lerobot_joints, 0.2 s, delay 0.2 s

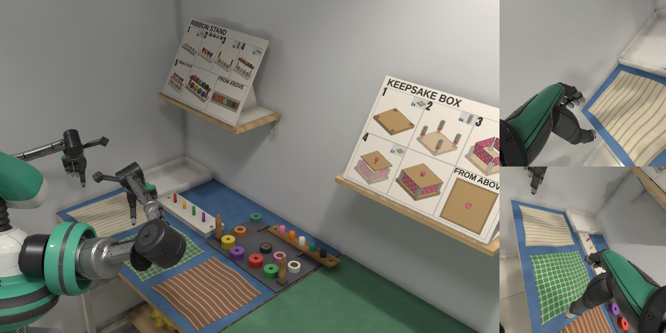R joints 63 124 -18 140 107 -59 38, 407 -296 210, 1 2 -100, 100 0 1, 96, tips 15 -12 123, 21 106 124, 4 106 125, -13 107 122, -28 104 102. L joints 119 7 -80 75 59 -104 87, 624 -30 195, 1 -1 -100, -89 -45 0, 62, tips 15 -8 125, 21 -85 126, 4 -85 125, -12 -86 122, -27 -88 109. Torso joints 113. Base. Camera -1042 -759 1165, 88 7 -47, 8 -100 1
{"right_j1.pos": 62.5, "right_j2.pos": 123.8, "right_j3.pos": -17.6, "right_j4.pos": 140.2, "right_j5.pos": 107.5, "right_j6.pos": -58.6, "right_j7.pos": 38.4, "right_grip.pos": 100, "right_thumb_x.pos": 14.9, "right_thumb_y.pos": -12.0, "right_thumb_z.pos": 123.1, "right_index_x.pos": 21.1, "right_index_y.pos": 105.6, "right_index_z.pos": 124.2, "right_middle_x.pos": 3.9, "right_middle_y.pos": 106.3, "right_middle_z.pos": 125.3, "right_ring_x.pos": -12.6, "right_ring_y.pos": 106.7, "right_ring_z.pos": 121.6, "right_little_x.pos": -28.2, "right_little_y.pos": 104.4, "right_little_z.pos": 102.2, "left_j1.pos": 118.6, "left_j2.pos": 6.5, "left_j3.pos": -80.1, "left_j4.pos": 74.6, "left_j5.pos": 59.1, "left_j6.pos": -104.3, "left_j7.pos": 87.4, "left_grip.pos": 64, "left_thumb_x.pos": 15.1, "left_thumb_y.pos": -8.3, "left_thumb_z.pos": 124.6, "left_index_x.pos": 20.9, "left_index_y.pos": -85.3, "left_index_z.pos": 125.6, "left_middle_x.pos": 4.2, "left_middle_y.pos": -85.1, "left_middle_z.pos": 125.3, "left_ring_x.pos": -12.4, "left_ring_y.pos": -86.1, "left_ring_z.pos": 121.6, "left_little_x.pos": -27.5, "left_little_y.pos": -88.1, "left_little_z.pos": 109.2, "t1.pos": 113.3, "forward.pos": 0.0, "left.pos": 0.0, "turn_left.pos": 0.0}

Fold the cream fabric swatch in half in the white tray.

{"right_j1.pos": 67.5, "right_j2.pos": 113.1, "right_j3.pos": -24.4, "right_j4.pos": 131.2, "right_j5.pos": 104.5, "right_j6.pos": -59.3, "right_j7.pos": 34.6, "right_grip.pos": 100, "right_thumb_x.pos": 14.9, "right_thumb_y.pos": -12.0, "right_thumb_z.pos": 123.1, "right_index_x.pos": 21.1, "right_index_y.pos": 105.6, "right_index_z.pos": 124.3, "right_middle_x.pos": 3.9, "right_middle_y.pos": 106.3, "right_middle_z.pos": 125.3, "right_ring_x.pos": -12.6, "right_ring_y.pos": 106.7, "right_ring_z.pos": 121.6, "right_little_x.pos": -28.2, "right_little_y.pos": 104.3, "right_little_z.pos": 102.2, "left_j1.pos": 118.6, "left_j2.pos": 6.5, "left_j3.pos": -80.2, "left_j4.pos": 74.6, "left_j5.pos": 59.1, "left_j6.pos": -104.3, "left_j7.pos": 87.4, "left_grip.pos": 65, "left_thumb_x.pos": 15.2, "left_thumb_y.pos": -8.0, "left_thumb_z.pos": 124.7, "left_index_x.pos": 20.9, "left_index_y.pos": -85.5, "left_index_z.pos": 125.6, "left_middle_x.pos": 4.1, "left_middle_y.pos": -85.2, "left_middle_z.pos": 125.3, "left_ring_x.pos": -12.4, "left_ring_y.pos": -86.3, "left_ring_z.pos": 121.6, "left_little_x.pos": -27.4, "left_little_y.pos": -88.1, "left_little_z.pos": 109.2, "t1.pos": 113.7, "forward.pos": 0.0, "left.pos": 0.0, "turn_left.pos": 0.0}
